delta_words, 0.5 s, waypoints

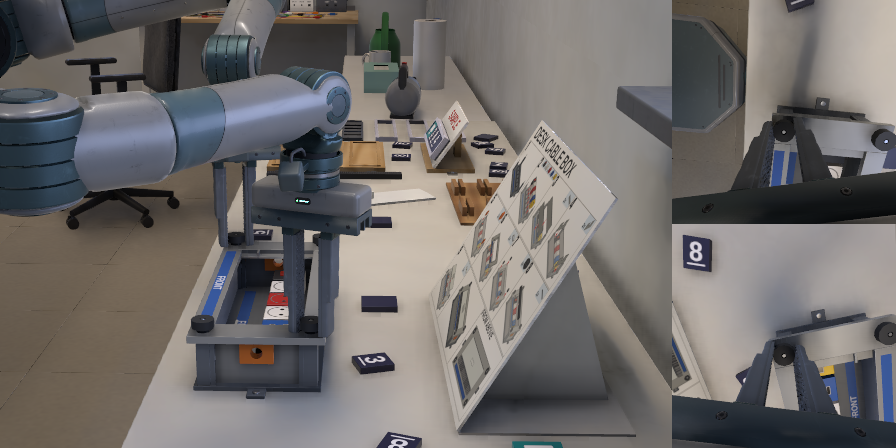R -27 450 1131, 0 100 0, -93 0 37, 26. L -145 450 1469, 0 100 0, 98 0 22, 26. Base. Camera 533, 0 28 96, 100 0 0

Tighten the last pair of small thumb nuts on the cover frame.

R right 0 cw 1 open 11 L right 1 down 1 cw 1 open 16 B500500500
